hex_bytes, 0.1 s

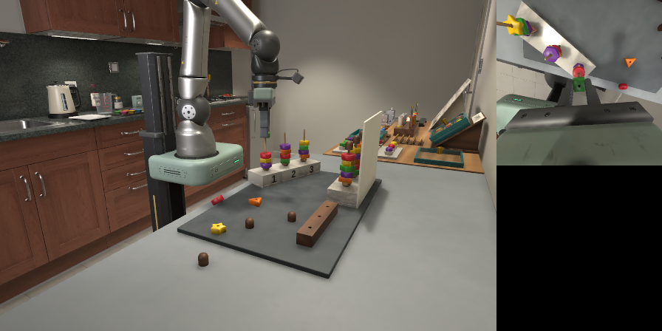R 44 156 859, -1 100 0, -17 0 -99, 22. Base. Camera 314, 0 28 96, 100 2 0

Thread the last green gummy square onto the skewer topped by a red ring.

805802807800800800D03800800800
